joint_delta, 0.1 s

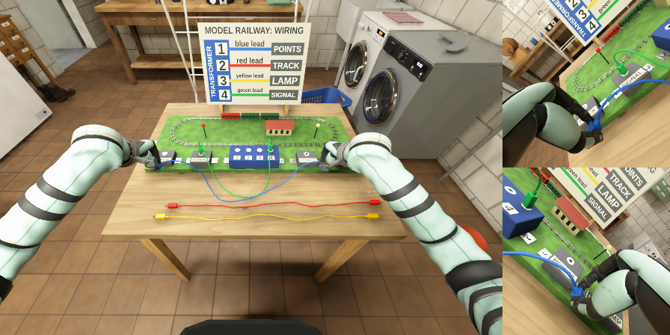R joints 37 40 -20 107 53 -92 65, 573 -223 87, 13 4 -99, 99 2 13, 2, tips 13 29 104, 15 49 106, 6 38 53. L joints 35 50 -16 116 66 -100 75, 535 266 123, 8 -6 -99, -99 -7 -8, 3, tips 13 -27 104, 13 -49 105, 6 -37 55. Torso joints 228. Base. Head 0 40. Camera 152 0 549, 66 0 -75, 0 -100 0

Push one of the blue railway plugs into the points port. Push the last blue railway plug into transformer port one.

R492492537480519557506498t502513496i501486494m500500500 L528471515478518528520497t501489497i502511496m500499499 B500500500
